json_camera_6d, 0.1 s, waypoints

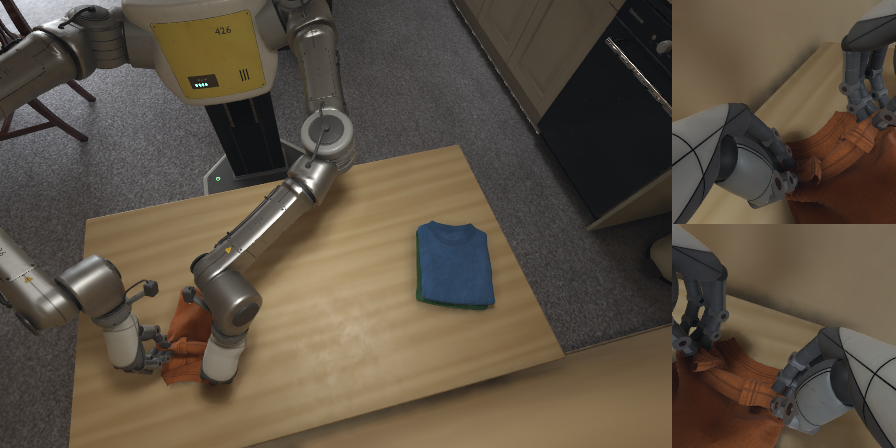R -370 269 769, 20 32 93, -2 94 -33, 1, tips 18 45 132, 25 62 135, 6 62 135, -11 57 132. L -244 284 765, -16 28 95, 21 -93 31, 0, tips 18 -46 132, 24 -62 135, 6 -62 135, -11 -57 131. Base. Camera 871, 0 -45 -89
{"right": {"position": [-0.370, 0.269, 0.769], "rotation": [0.980, -0.046, -0.193, -0.020, 0.945, -0.327], "gripper": 0.001, "thumb": [0.018, 0.045, 0.132], "index": [0.025, 0.062, 0.135], "middle": [0.006, 0.062, 0.135], "ring": [-0.011, 0.057, 0.132]}, "left": {"position": [-0.244, 0.284, 0.765], "rotation": [-0.964, -0.251, -0.087, 0.214, -0.927, 0.309], "gripper": 0.000, "thumb": [0.018, -0.046, 0.132], "index": [0.024, -0.062, 0.135], "middle": [0.006, -0.062, 0.135], "ring": [-0.011, -0.057, 0.131]}, "base": [0.000, 0.000, 0.000]}

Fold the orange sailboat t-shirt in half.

{"right": {"position": [-0.371, 0.269, 0.770], "rotation": [0.980, -0.045, -0.196, -0.023, 0.944, -0.330], "gripper": 0.000, "thumb": [0.019, 0.058, 0.127], "index": [0.023, 0.053, 0.132], "middle": [0.006, 0.056, 0.132], "ring": [-0.011, 0.057, 0.132]}, "left": {"position": [-0.244, 0.284, 0.767], "rotation": [-0.964, -0.251, -0.085, 0.214, -0.925, 0.313], "gripper": 0.000, "thumb": [0.019, -0.059, 0.127], "index": [0.023, -0.052, 0.131], "middle": [0.006, -0.058, 0.133], "ring": [-0.011, -0.058, 0.131]}, "base": [0.000, 0.000, 0.000]}
